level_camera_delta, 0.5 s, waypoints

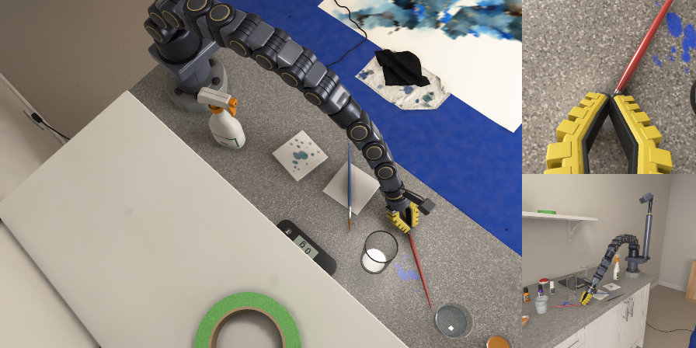R 200 1024 278, 34 80 -49, -83 1 -56, 0. Camera 1046, -12 92 37, 99 13 0

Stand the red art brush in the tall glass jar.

R491507533501466501522
